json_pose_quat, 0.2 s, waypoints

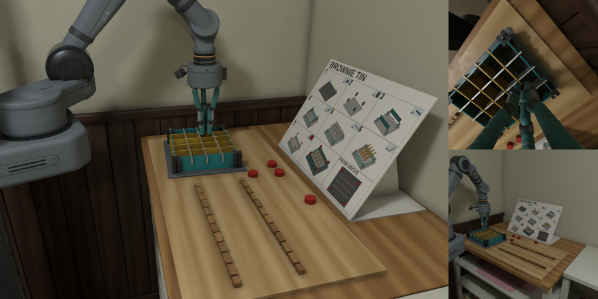R 514 40 66, -1 1 -100, 37 93 0, 11. Base. Camera -9 -873 470, 50 77 -41, 84 -54 0
{"arm": {"position": [0.514, 0.040, 0.066], "rotation": [0.005, -0.186, -0.982, -0.002], "gripper": 0.011}, "base": [0.000, 0.000, 0.000]}

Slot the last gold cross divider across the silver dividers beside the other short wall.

{"arm": {"position": [0.517, 0.032, 0.091], "rotation": [0.005, -0.191, -0.982, -0.002], "gripper": 0.012}}
